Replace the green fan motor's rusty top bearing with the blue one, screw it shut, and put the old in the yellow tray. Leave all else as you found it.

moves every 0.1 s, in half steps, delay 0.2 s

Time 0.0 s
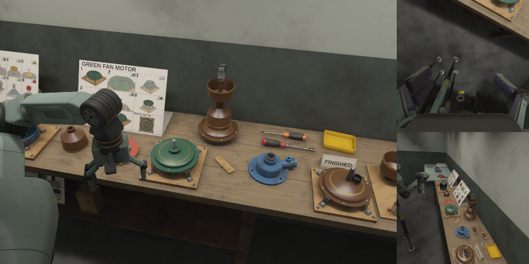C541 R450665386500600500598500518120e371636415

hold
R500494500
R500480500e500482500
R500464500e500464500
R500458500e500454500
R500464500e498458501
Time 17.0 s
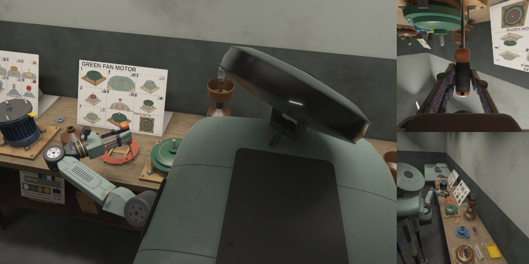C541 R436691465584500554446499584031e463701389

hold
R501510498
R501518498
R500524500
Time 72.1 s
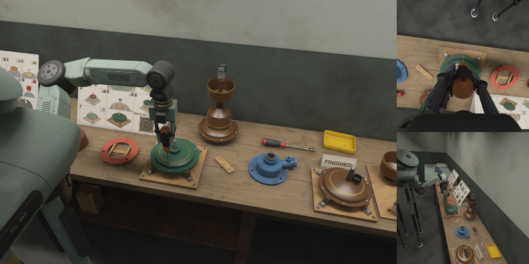C541 R476680448500600500400500499030e390635468

hold
R500506500
hold
R499504502499502502500
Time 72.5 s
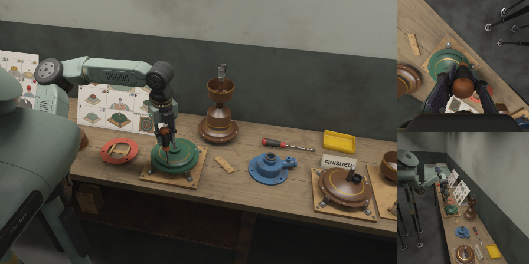C541 R476680447500600500414501449030e389632467

R499498502499516502500
R499492502500540500500
R500492500500576500500
R502494501500606500500e523554526
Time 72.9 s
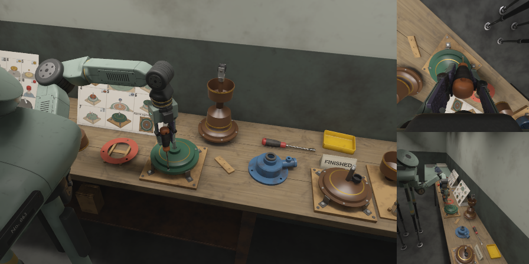C541 R476680447500600500410500456030e389633467

R503500503499618502500
R503500503502624501500e516528513
R503500500502626501500e506504502
R501500498500626500500e503500500
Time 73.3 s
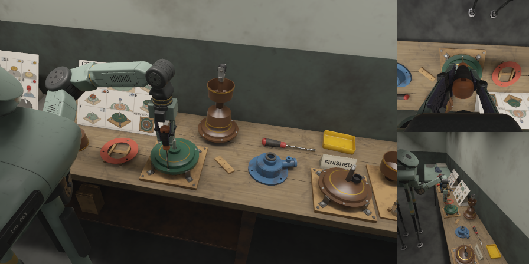C541 R476679448500600499404500528030e392642472

R501500498498626499500e498498499
R500500500500624500500e500500500
R501498498500628500500e502500501
R503500497500624500500e501496498
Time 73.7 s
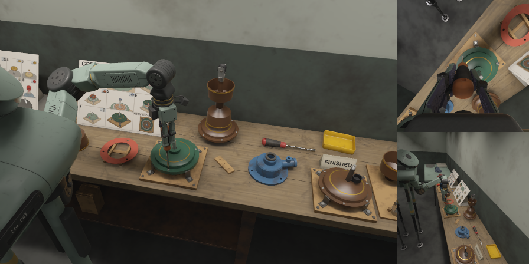C541 R477679448500600500463500593030e393643472

R501500498500624500500e502502501
R498500499500624500500e500502500
R500500497500626500500e497494497
R500500497500624500500e502502501
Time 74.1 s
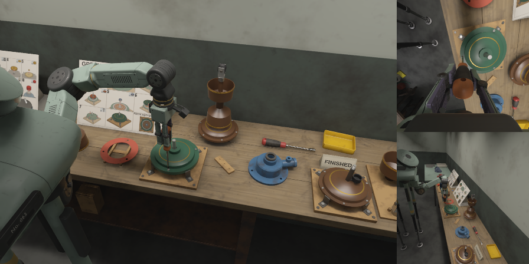C541 R477679447500600500549500587030e393643472

R500498497500624500500e502502501
R500500500499624502500e498496499
R497500500499626502500e500500500
R498500499500624500500e497500500
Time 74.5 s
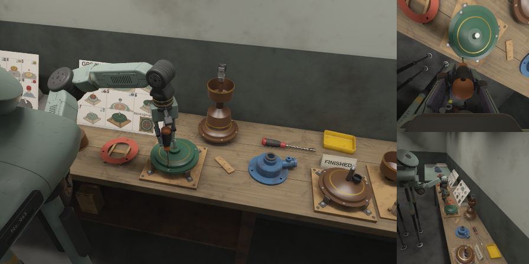C541 R477679447500600500599500516030e394643472

R498500499500622500500e496498499
R497500500500626500500e498500499
R499506502500620500500e499504502
R499512502500598500500e496504502
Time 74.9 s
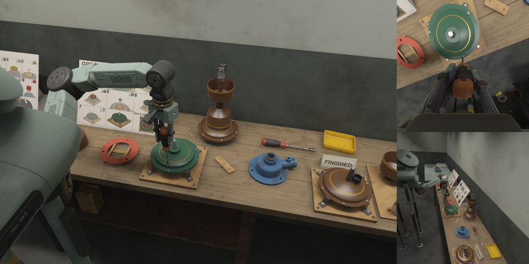C541 R476679447500600500575500434030e393643472

R500510500500518500500e492486494
R501506498500436500500e492472488
R503504500500392500500
R503504500500382500500e488462483
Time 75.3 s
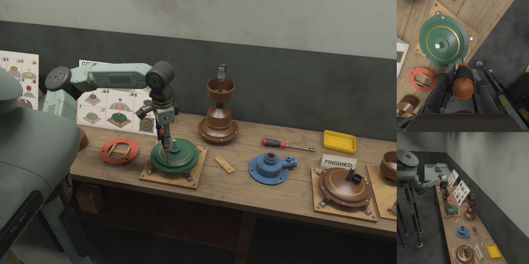C541 R476680447500600500543500410030e392642472

R502504501500378500500e495482491
R502504501500380500500e498492496
R502504501500382500500e500498500
R502504501500378500500e500500500
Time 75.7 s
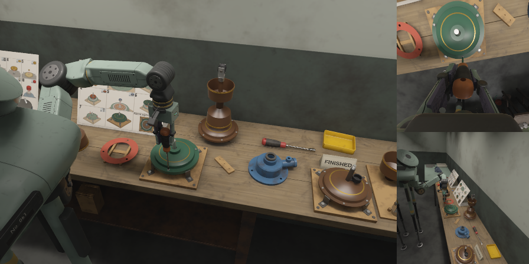C541 R477680447500600500595500470030e390636469

R500506503500378500500e498498499
R500506503500378500500e500500500
R500506503500378500500e502508504
R500506503500382500500e500502500
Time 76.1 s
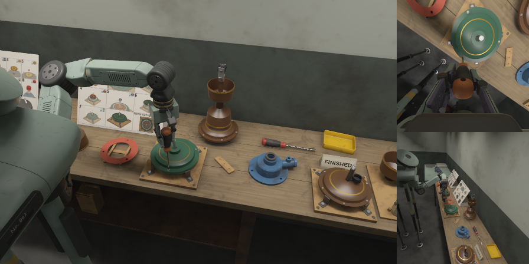C541 R477680447500600500586500551030e390635468

R499506502500382500500e499504502
R499506502500380500500e498498499
R499506502500380500500e497500500
R499506502500380500500e499504502
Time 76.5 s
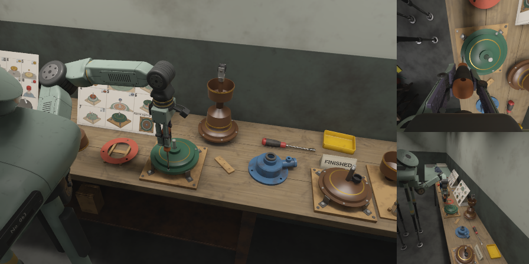C541 R477680447500600500520500598030e390635468

R499506502500380500500e497498497
R499506502500380500500e498500499
R497506500500378500500e499508504
R497506500500378500500e499502502
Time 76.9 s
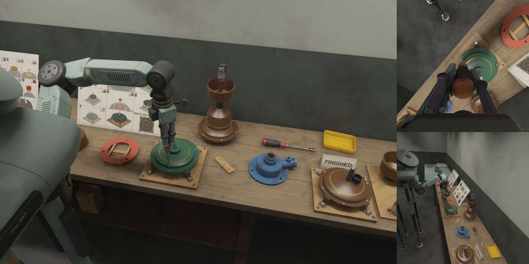C541 R477680448500600500441500581030e390635468

R497506500500382500500e499504502
R497506500499382502500e497496497
R498506499499380502500e502502501
R498506499499386502500e500500500
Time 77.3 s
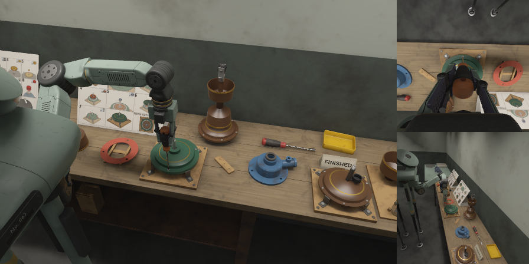C541 R476680447501600500401501510030e389635468

R498506499502428501500
R500506500499470502500
hold
hold
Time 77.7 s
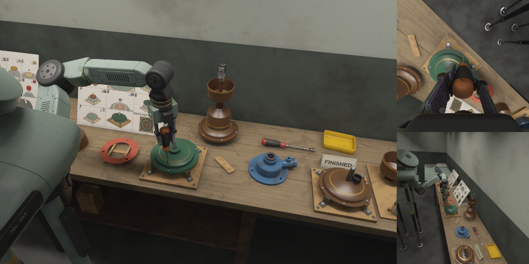C541 R476680447501600500414501450030e389634468

R500498500500518500500
R500492500500542500500
R500492500500576500500e516538518
R502496501500604500500e521554525
